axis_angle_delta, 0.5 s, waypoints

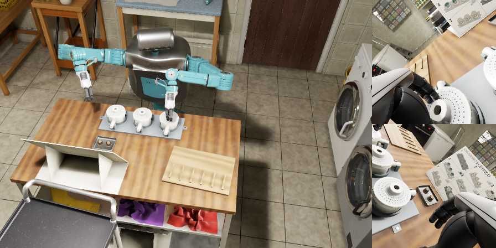R 508 -300 151, 0 0 -100, 90 43 0, 46, tips 15 16 124, 21 77 125, 4 77 125. L 530 145 90, 1 0 -100, -99 -17 -1, 46, tips 15 -17 124, 21 -77 125, 4 -79 125. Base. Camera 1863 406 1418, -69 -9 -72, -15 99 2

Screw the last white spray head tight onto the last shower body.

right position: 0.0 0.0 0.0; gripper: 4.6; thumb: 0.0 0.0 0.0; index: 0.0 0.1 0.0; middle: 0.0 0.0 0.0
left position: 0.0 0.0 0.0; rotation: 0.14 0.12 -0.98 0.2; gripper: 2.6; thumb: 0.0 -1.4 -0.2; index: 0.0 1.4 -0.1; middle: 0.0 1.3 -0.1
base: 0.0 0.0 0.0
